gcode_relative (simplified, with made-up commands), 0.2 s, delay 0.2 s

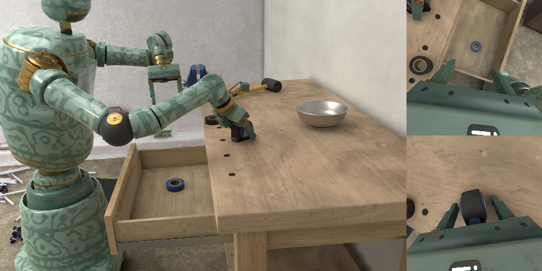R 719 -227 180, 47 32 -82, 57 -82 0, 75. L 476 -93 270, 8 -51 -86, -99 -15 0, 84. Camera 562 -1279 590, 2 93 -36, 100 -5 -6

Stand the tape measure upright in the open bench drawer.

T1 G91 G1 X0.7 Y-0.4 Z-0.1 A0.0 B0.1 C0.2 S18.0
